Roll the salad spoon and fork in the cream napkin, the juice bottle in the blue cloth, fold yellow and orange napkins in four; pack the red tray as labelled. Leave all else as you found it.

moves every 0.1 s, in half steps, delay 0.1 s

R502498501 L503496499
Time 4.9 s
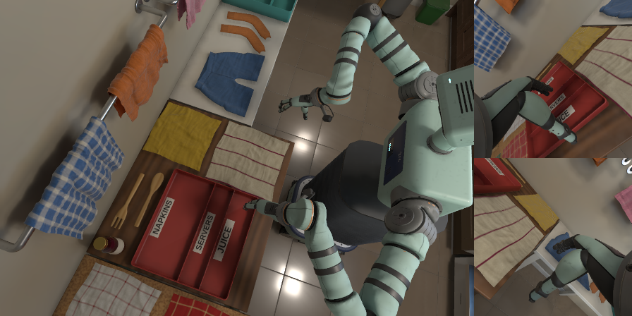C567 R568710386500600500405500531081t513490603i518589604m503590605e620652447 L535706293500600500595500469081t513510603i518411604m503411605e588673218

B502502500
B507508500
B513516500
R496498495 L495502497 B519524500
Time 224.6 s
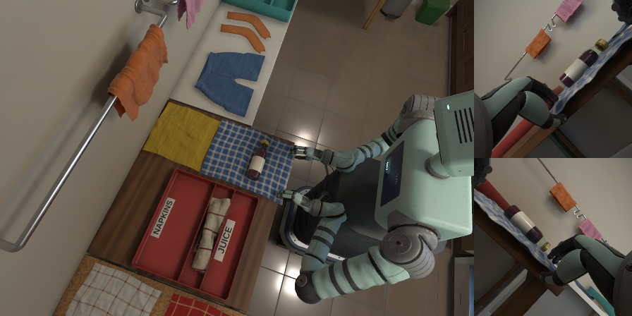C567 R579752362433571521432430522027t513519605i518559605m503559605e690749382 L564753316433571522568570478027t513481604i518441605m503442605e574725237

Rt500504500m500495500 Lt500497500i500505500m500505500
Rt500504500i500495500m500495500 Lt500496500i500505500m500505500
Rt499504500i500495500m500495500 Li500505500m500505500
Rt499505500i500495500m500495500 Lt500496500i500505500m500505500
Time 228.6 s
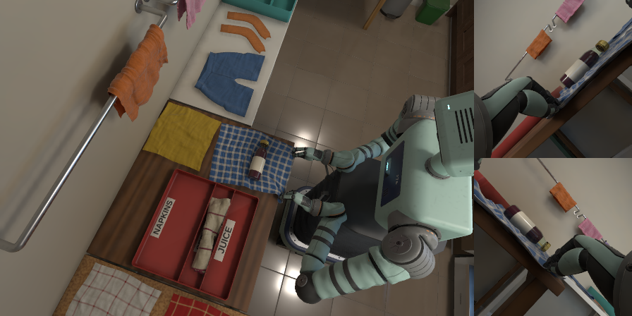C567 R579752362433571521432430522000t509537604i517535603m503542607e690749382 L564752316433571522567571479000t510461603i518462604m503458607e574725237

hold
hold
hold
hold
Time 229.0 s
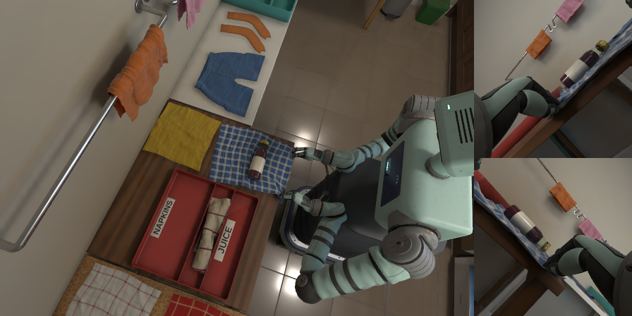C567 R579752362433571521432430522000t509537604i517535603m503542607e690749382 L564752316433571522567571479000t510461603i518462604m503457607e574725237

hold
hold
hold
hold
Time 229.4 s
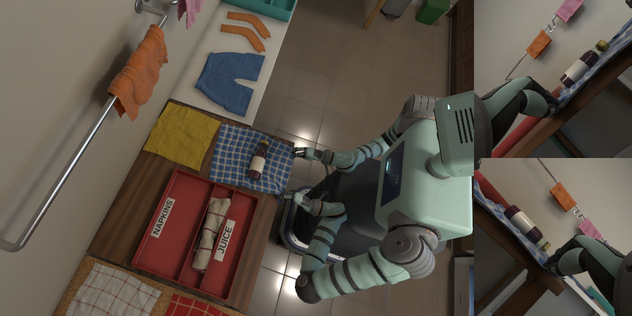C567 R579752362433571521432430522000t509537604i517535603m503542607e690749382 L564752316433571522567571479000t510461603i518462604m503457607e574725237

hold
hold
hold
R502498501502500501500
hold
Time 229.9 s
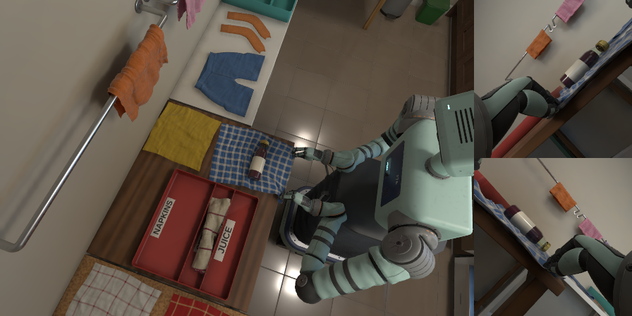C567 R579752362433571521432430522000t509538604i517534603m503542607e690749382 L564752316433571522567571479000t510461603i518462604m503457607e574725237

hold
hold
hold
hold
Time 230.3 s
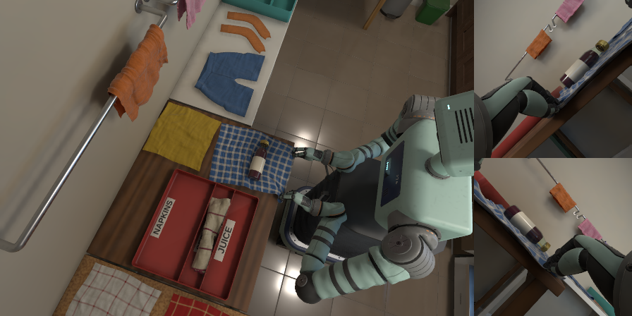C567 R579752362433571522433429522000t509538604i517534602m503542607e690749382 L564752316433571522567571479000t510461603i518462604m503457607e574725237

hold
hold
hold
hold
hold
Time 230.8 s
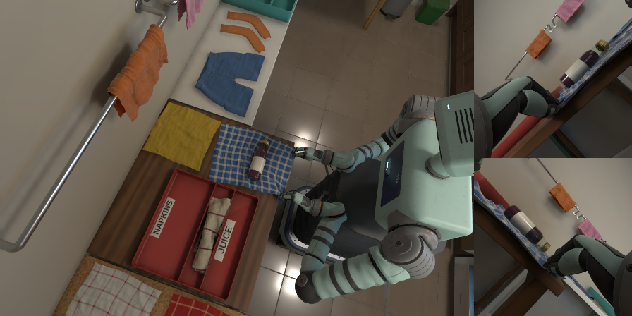C567 R579752362433571522433429522000t509538604i517534602m503542607e690749382 L564752316433571522567571479000t510461603i518462604m503457607e574725237

hold
hold
hold
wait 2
R499492502499500497500 L500496500498500496500
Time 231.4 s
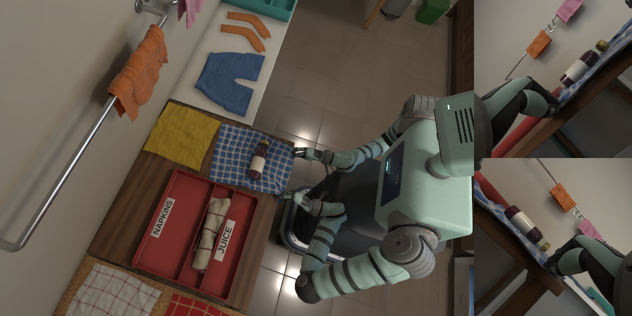C567 R579752362433571522433429522000t509538604i517534602m503542607e690749382 L564752316433571522567571479000t510461603i518462604m503458607e574725237

R496484499497500493500 L498488503497500493500
R493480500497500493500 L495482504497500493500
R493480500497500493500 L495478504497500493500
R494478501497500493500i497483488 L495478504497500493500
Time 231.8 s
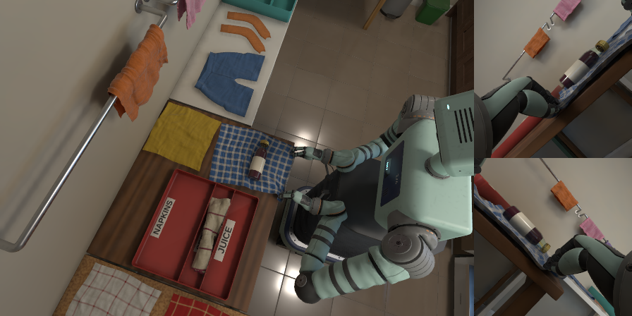C567 R578750361435573521430432523000t509540603i517533602m503542607e688749380 L563751317436573521570568477000t510461603i518462604m503458607e574725237

R493478500498500492500e477506495 L495478504498500492500
R491478503497500486500m502482489e464508500 L492476504497500486500
R488478504493500481500e454508501 L489474505493500481500
R486476503492500480500e445508497 L487474506492500480500
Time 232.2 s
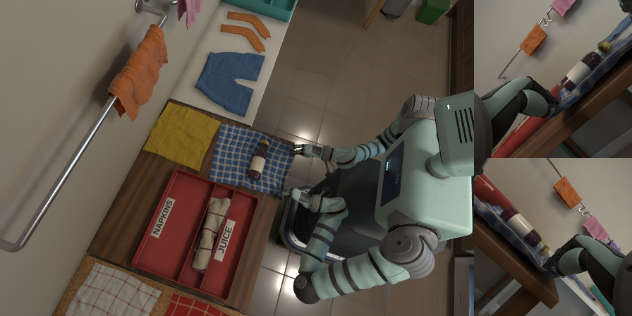C567 R576746362441579519425438524000t509540603i517533602m503543607e682751379 L562746318441579519575562476000t511460603i518461605m503459607e572723237

R485476505493500478500e439508491 L485474505493500478500
R484474506495500478500e435506486 L484474506494500480500
R481474507494500480500e430502483 L481474507494500480500i496527484
R478472507493500478500t510532479e428498479 L478474507493500478500e481476507
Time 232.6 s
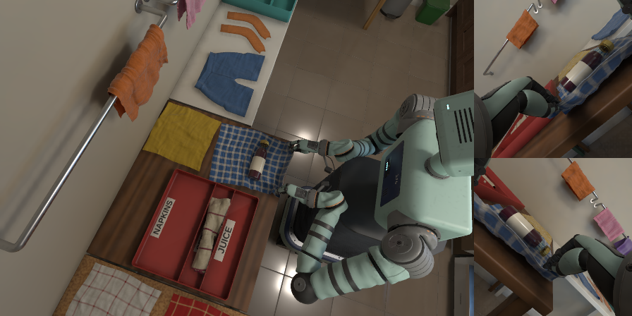C567 R573741363455588515416453527000t508541603i517533602m503543608e669752377 L558741319455588514584547473000t511459603i518458606m503459607e570720237

R478472507493502478500e425494472 L478472507493500478500e479474510
R476472508493502478500e424490469 L477472509494500480500t506469479
R477474509494500480500e429488473 L478474507493500481500
R488482504496500488500e456490483 L488482504496500488500
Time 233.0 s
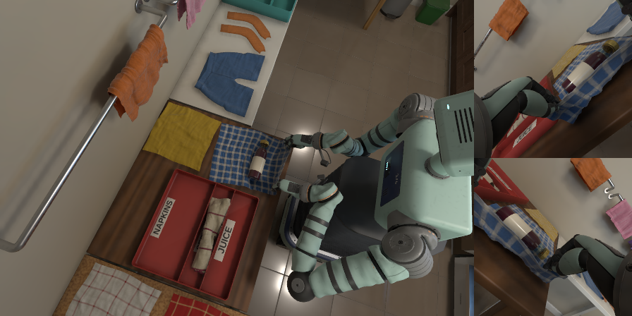C567 R567736364470595509410469529000t507541603i517532601m503543608e653751372 L554736321471595510591531471000t512459603i519457606m503459607e565715239

hold
hold
hold
L502496501
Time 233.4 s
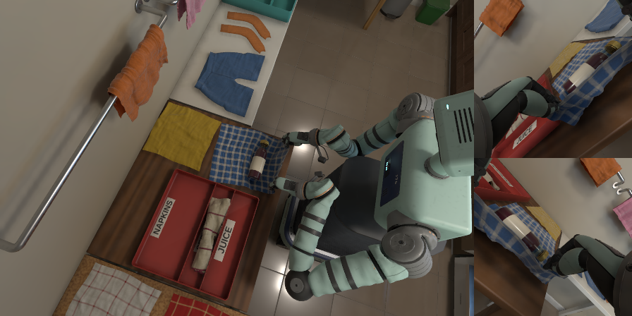C567 R566734364476597508408474530000t507541602i517532601m502544608e648750369 L552735321476597508592525470000t512459603i519457606m503459607e564713240

hold
hold
hold
L503498499
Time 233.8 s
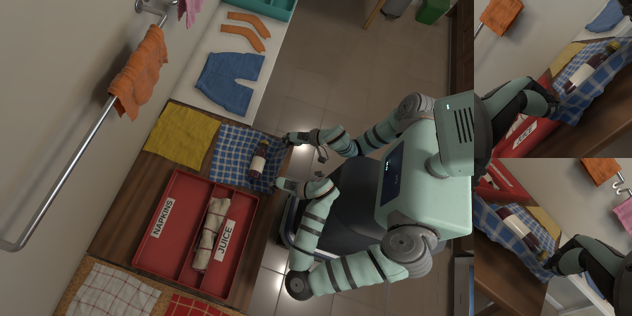C567 R566734364475597508408474530000t507542602i517531601m502544608e648750370 L552734321476597508592526470000t512459603i519457606m503459607e564713240

hold
hold
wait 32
Re489498536
Re474492583
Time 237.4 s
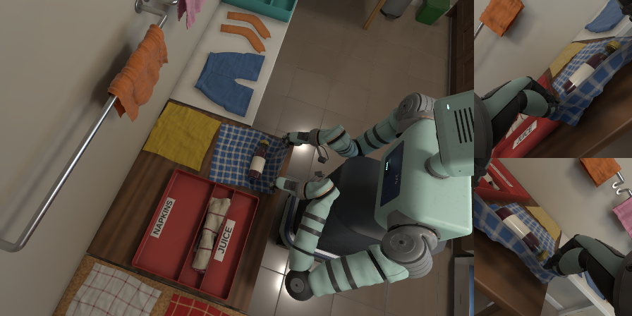C567 R566734364475597508408474530000t506543602i516531601m502545608e648750370 L552734321476597508592526470000t512459603i519457606m503459607e564713240

Re465482608
Re460470612
Ri498486490e456458610
R502496501e452446605
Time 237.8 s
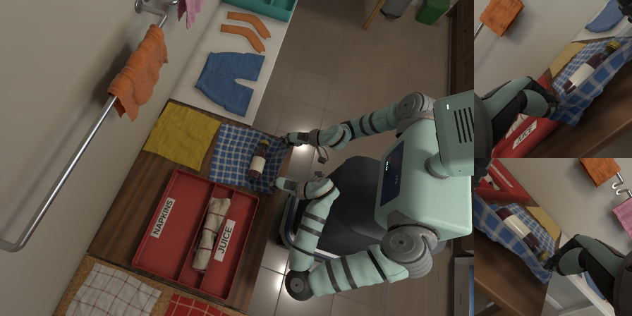C567 R566734364475597508408474530000t505541602i516530600m502546609e641747390 L552735321476597508592526470000t512459603i519457606m503459607e564713240

R502496501500498500500e450432601
R502496501e449420596
Re446406586
Re443396575 L500496500
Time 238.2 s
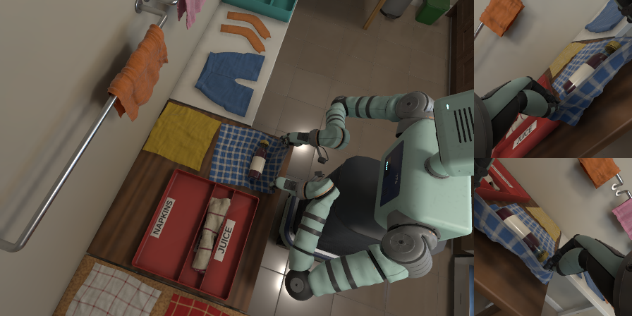C567 R566734364475596509408473529000t505541602i516530600m502546609e630733412 L552734321476597508592526470000t512459603i519457606m503459607e564713240

R490488508497500491500e453416546 L488488504496500492500
R473480511493500481500e461438522 L475480510494500484500
R469476511491500477500e466452511 L469478511494500480500
R469478511493500478500e473462504 L469478511493500478500
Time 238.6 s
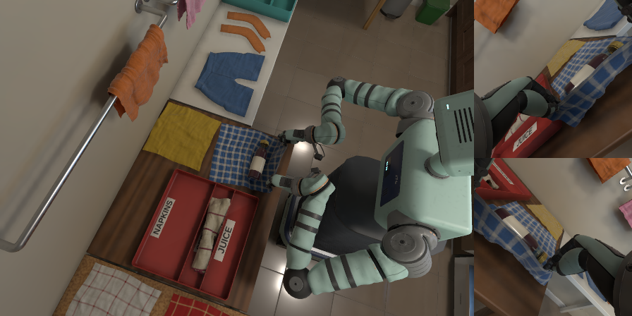C567 R563733365481598506407480530000t505541602i516530600m502546609e620715422 L549733322481598506593519470000t512459603i519457606m503459607e562710242

R469480511493500478500 L469480511493500478500
R469484511493500478500 L469482511493500478500
R469488511493498478500 L471486512494500480500
R470490509493498478500 L471490512494502480500
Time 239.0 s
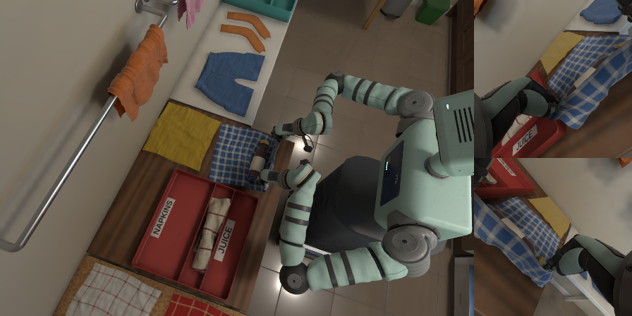C567 R555729368500600500405500531000t505541602i516530600m502546609e614708422 L541729325500600499595500469000t512459603i519457606m503459607e558703245

R470492509492500480500 L469494511494502480500
R469498511493500481500 L470496509494500480500
R469502511495500482500 L470500509493500481500
R469504511493500481500 L467504510495500482500
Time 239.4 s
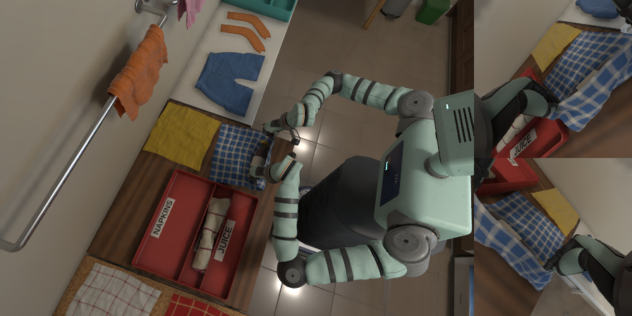C567 R548729370516599495406517530000t505541602i516530600m502546609e610704420 L535729327516599494594483469000t512459603i519457606m503459607e555700249

R471506512493500481500 L467506510495500482500
R469508511495500482500 L469508511495500482500
R472510510495500482500 L471510507494500484500
R476512508493500481500 L476510508494500484500
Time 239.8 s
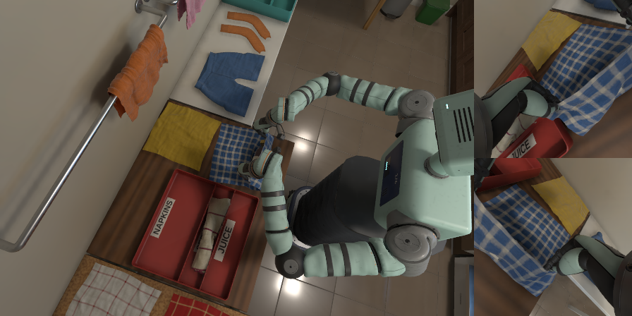C567 R541731372530595490410532530000t505541602i516530600m502546609e606702416 L528731330530595490590468470000t512458603i519457606m503459607e554698255

R480512508494500484500 L480512506494498484500
R484512506495498485500 L482512505494500484500
R489512505494498487500 L488512504495500485500
R492514504496500488500 L489514502498500489500
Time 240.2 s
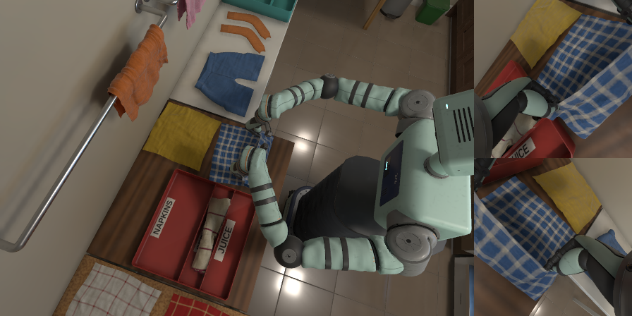C567 R537734374543589486415545527000t505541602i516529600m502546609e602700412 L523734331543589486585455472000t512458603i519457606m503459607e553697262

R493516503497500491500 L492516502497500491500
R494518501497500491500 L493518500497500491500
R496518502497500491500 L494520501497500491500
R499518502498500492500 L497518501497500491500
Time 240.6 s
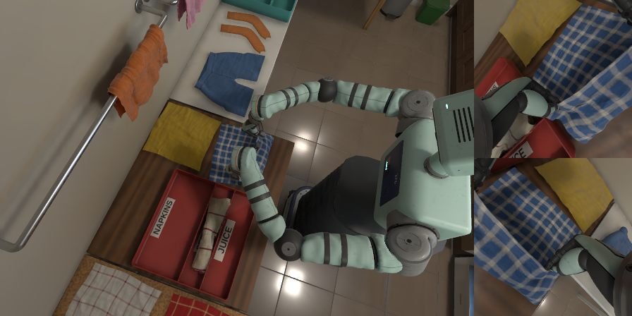C567 R535739374550585484419553526000t505541602i516529600m502546609e599700408 L521739332550585484581447473000t512458603i519457606m503459607e554697267

R502510501499500494500 L500510500
hold
hold
R503502499500500500500 L504502498498500499500
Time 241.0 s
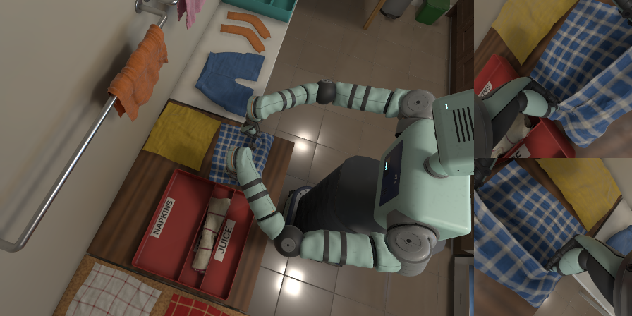C567 R535741374553583483421556526000t505541602i516529600m502546609e598700406 L520741332553583483579444474000t512458603i519457606m503459607e554698269

R503508499499500497500 L503508499
R503510499 L500510500499500497500
R503510499499500497500 L501510498499500497500
R503510499498500496500 L503510499499500497500
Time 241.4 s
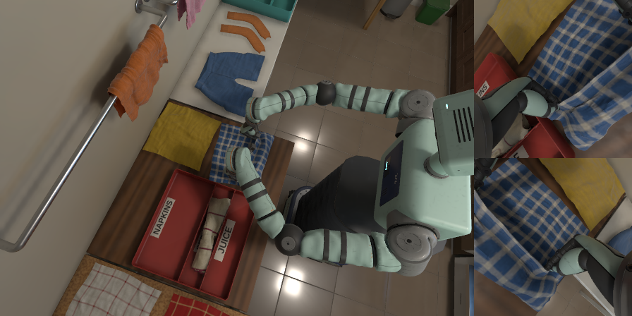C567 R535743374554582483422557526000t505541602i516529600m502546609e598701405 L520743332554582482578443475000t512458603i519457606m503459607e554699270

R503508499 L503508499499500497500
L503504499
hold
hold
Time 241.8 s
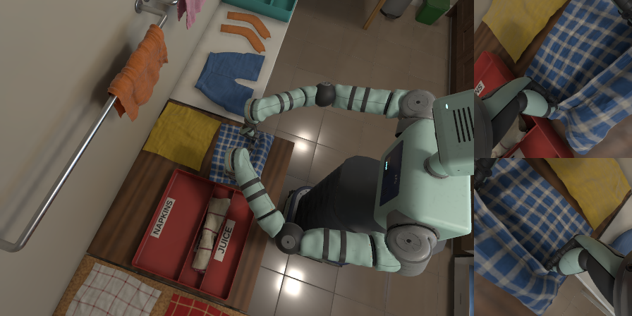C567 R535745374556581482423559525000t505541602i516529600m502546609e598702404 L520745332556581482577441475000t512458603i519457606m503459607e555700271

hold
Rt512528483i499491494m502481489 Lt505473483i496525486m502514491
Rt509510495i501505502m501494495 Lt503491495i498509496m501501497
Rt507488501i502520505m501507497 Lt501513501i499492499m501488498
Rt507479502i502529506m500512498 Lt501522502i499486499m501484498
Rt508475503i501529504m500511498 Lt501525503i500483500m500484499
Rt507478502i499522501m500507498 Li500488499
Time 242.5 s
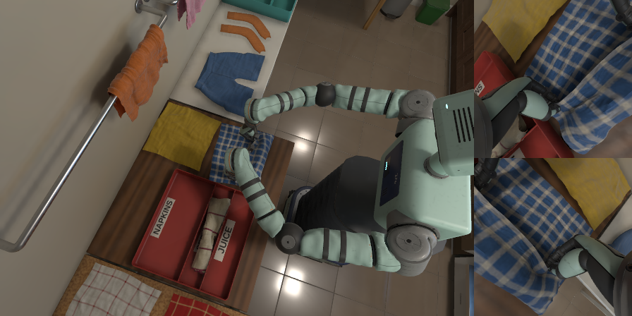C567 R535745374556581482423559525000t508535602i518544604m503552607e598702404 L520745332556581482577441475003t512466603i518451605m503450605e555700271

Rt502493501i499506500m500502499 Lt500506500i500496500m500497500
Rt500500501i500499500m500499499 Lt500499500i500501500
Rt499504500m500499500 Lt500498500
Lm500501500
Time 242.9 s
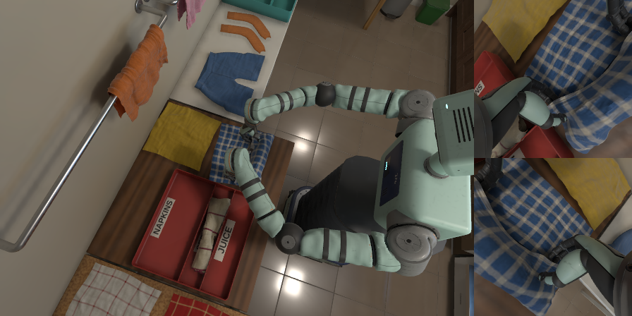C567 R535745374556581482423559525031t514517604i517562605m503559605e598702404 L520745332556581482577441475028t513481604i518440605m503441605e555700271

hold
hold
hold
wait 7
L504494498
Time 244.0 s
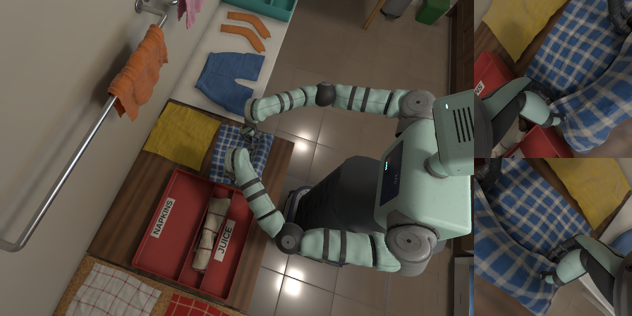C567 R535745374556581482423559525025t513520604i518558605m503558605e598702404 L520745332556581482577441475025t513480605i518442605m503442605e555700271

hold
hold
hold
R496490502 L496492499
R489484505501500503500 L487486501501500503500
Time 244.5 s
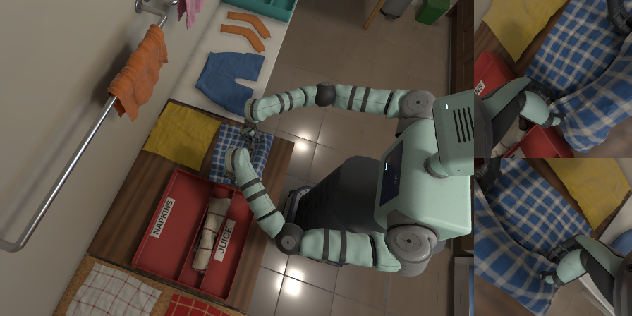C567 R535745374556581482423559525025t513520604i518558605m503558605e598702404 L521745332556581482577441475025t513480605i518442605m503442605e555699271

R489482505 L486482503
R491482506501500503500 L491480503501500503500
R494480506 L493480503501500503500
R497480505502500504500 L494480501502500504500
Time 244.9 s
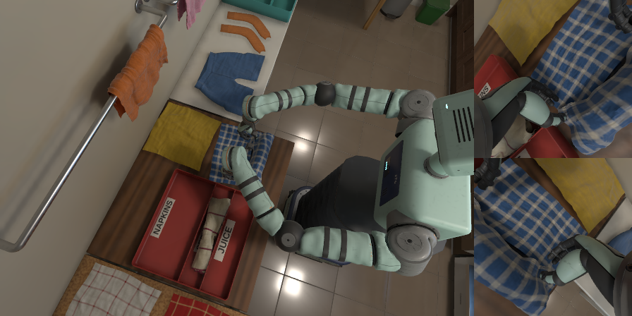C567 R532742375555582482422557525025t513520604i518558605m503558605e597699403 L517742333554582482578443475025t513480605i518442605m503442605e554697273

R501480506503500509500 L500478500503500509500
R506478509506500513500e511510517 L503478499505500515500
R513476513505500518500 L506476499505500518500
R515474517506500520500 L507476500507500519500e502510479
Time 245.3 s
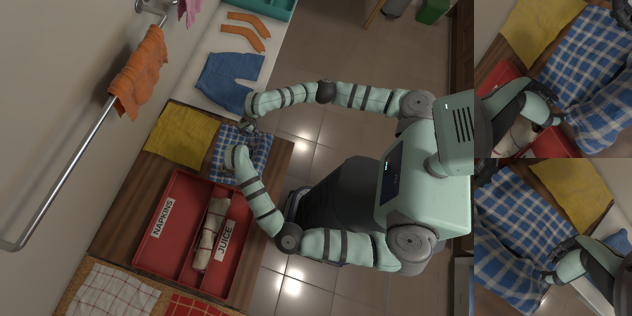C567 R531738377549586484419552527025t513520604i518558605m503558605e598699406 L516738333548586484582449473025t513480605i518442605m503442605e554696270

R516474523507500519500 L507474500507500519500
R518474527507500519500 L509474501507500519500
R523474530507500519500 L510474499507500519500
R526474534505500518500 L512472500507500519500
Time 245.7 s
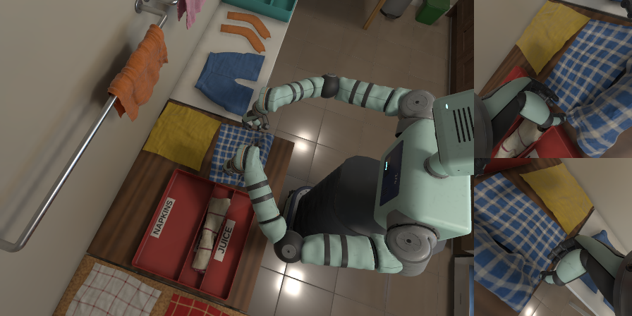C567 R534734382535593489412537529025t513520604i518558605m503558605e604701415 L517734333535593488588463471025t513480605i518442605m503442605e554698265

R529472536505500518500 L513472502506500520500
R530472534505500518500 L513474502505500518500
R520482520504500512500 L510482499503500509500
R508494506
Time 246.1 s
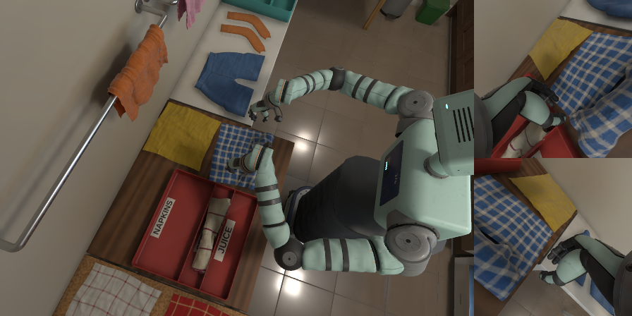C567 R539728390521598493407522530025t513520604i518558605m503558605e613702424 L519728334521598493593478470025t513480605i518442605m503442605e553697260

L501498498500500500500
hold
R501496498
hold
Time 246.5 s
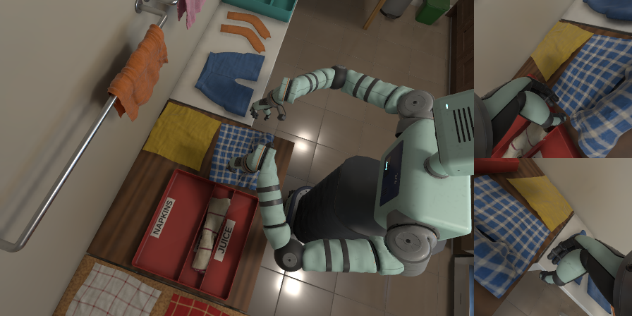C567 R540728391519598494407520530025t513520604i518558605m503558605e614702425 L519728334520598494593479470025t513480605i518442605m503442605e553697260

Lt503498500i500497500m500499500
Lt523488498i501481500m500489503
Lt539471488i502461494m500465502
Lt540456474i504446480m500442489
